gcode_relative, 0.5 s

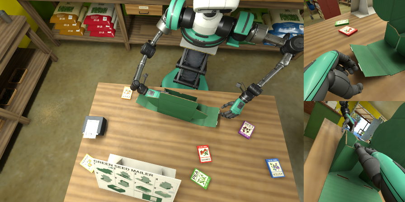R 548 -118 793, -7 48 -87, 11 87 47, 28, tips 55 104 74, 26 141 101, 4 153 102, -17 145 97, -40 124 84. L 489 290 817, 5 -46 -88, -100 -1 -5, 31, tips 15 -24 124, 21 -70 126, 4 -70 126, -13 -71 122, -27 -73 109. Base. Camera 975 16 1778, -36 -18 -91, -37 93 -4

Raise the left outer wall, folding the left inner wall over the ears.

T1 G91 G1 X0.0 Y0.0 Z0.0 A0.0 B0.0 C0.0 S31.5
T1 M100 (thumb) -2.5 0.7 -0.1
T1 M100 (little) -1.0 -0.3 -0.1
T2 G91 G1 X2.4 Y-26.1 Z-3.5 A0.0 B0.0 C0.0 S31.6
